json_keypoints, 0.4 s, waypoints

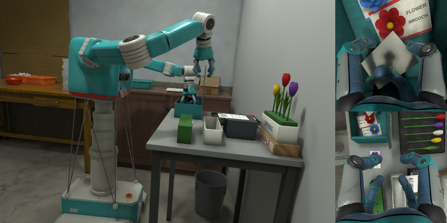R 541 -255 1021, 14 47 -87, 65 -71 -28, 44, tips 0 -29 123, 29 0 123, 0 28 123, -29 0 123. L 505 11 804, 11 -18 -98, -87 -50 0, 68, tips 0 36 125, 40 0 123, 0 -45 125, 18 0 79. Base. Camera 444 -1220 1043, -5 98 -21, 100 7 6
{"right": {"points": [523.7, -311.7, 1125.5, 520.3, -232.2, 1030.0, 561.8, -278.0, 1012.1], "thumb": [0.0, -29.3, 123.1], "index": [29.3, 0.0, 123.0], "middle": [0.0, 28.5, 122.8], "ring": [-29.0, 0.0, 122.9]}, "left": {"points": [492.7, 32.8, 921.7, 467.3, -10.8, 804.3, 543.5, 33.2, 804.4], "thumb": [0.0, 36.0, 125.1], "index": [40.3, 0.0, 123.4], "middle": [0.0, -45.4, 125.0], "ring": [17.9, 0.0, 79.0]}, "base": [0.0, 0.0, 0.000]}

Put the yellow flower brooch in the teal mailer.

{"right": {"points": [523.7, -311.8, 1125.4, 520.2, -232.2, 1030.1, 561.9, -278.2, 1012.1], "thumb": [0.0, -28.9, 122.9], "index": [28.8, 0.0, 123.7], "middle": [0.0, 28.8, 122.8], "ring": [-29.1, 0.0, 122.8]}, "left": {"points": [492.8, 32.9, 922.2, 450.5, -20.4, 804.8, 560.4, 42.9, 804.9], "thumb": [0.0, 58.5, 122.7], "index": [40.0, 0.0, 123.4], "middle": [0.0, -63.1, 123.3], "ring": [17.1, 0.0, 79.4]}, "base": [0.1, 0.0, 0.000]}
